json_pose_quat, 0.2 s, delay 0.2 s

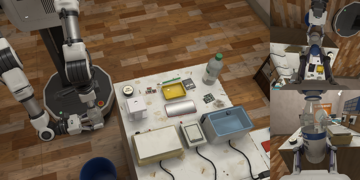R 635 148 912, 0 100 1, 100 0 -1, 55. L 636 137 1040, -1 2 -100, -100 -6 1, 28. Camera 1108 192 1825, -53 13 -84, 26 97 -1
{"right": {"position": [0.635, 0.148, 0.912], "rotation": [0.503, -0.499, -0.496, -0.501], "gripper": 0.055}, "left": {"position": [0.636, 0.137, 1.040], "rotation": [0.003, -0.730, 0.684, 0.011], "gripper": 0.028}}

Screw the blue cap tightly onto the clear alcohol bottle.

{"right": {"position": [0.635, 0.147, 0.913], "rotation": [0.503, -0.499, -0.497, -0.501], "gripper": 0.046}, "left": {"position": [0.638, 0.136, 1.039], "rotation": [-0.002, -0.341, 0.940, 0.013], "gripper": 0.000}}
